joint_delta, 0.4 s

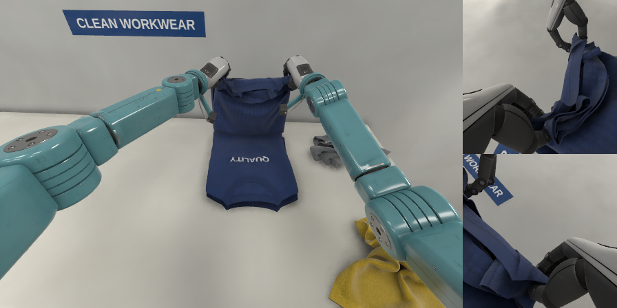R joints 67 7 -23 55 2 -23 14, 821 -175 1074, 78 0 -63, 62 18 76, 5, tips 14 38 123, 21 58 124, 4 59 124. L joints 89 5 -81 38 -11 -8 62, 821 36 1077, 82 -5 -57, -44 58 -69, 4, tips 15 -39 122, 21 -58 124, 4 -58 124. Torso joints 288. Base. Head 0 41. Camera 160 0 1351, 75 0 -66, 0 -100 0

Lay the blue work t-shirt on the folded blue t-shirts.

R465509502560511440503495t502509497i500493497m500497498 L533540382576619473499496t501490496i499508497m500503499 B500500500
